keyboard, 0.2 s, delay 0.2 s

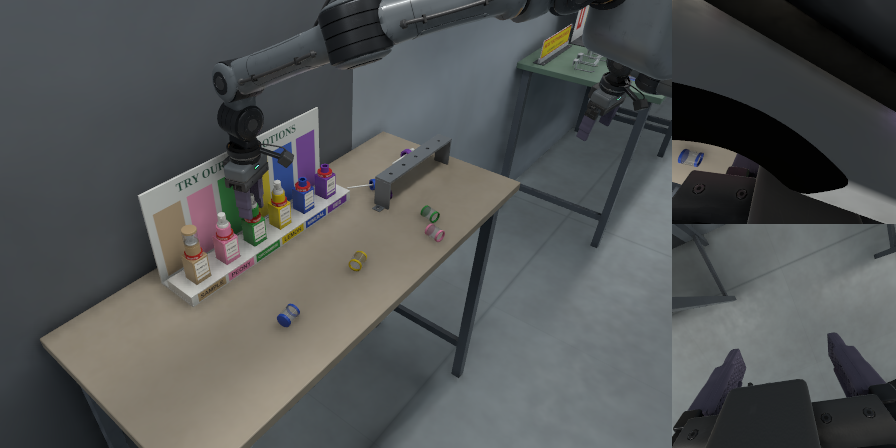R 696 678 1322, -2 98 20, 79 -11 61, 94. L -185 675 950, 0 100 0, 39 0 92, 37. Base. Camera 1611, 0 60 80, 100 0 0

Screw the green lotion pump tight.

L> x21
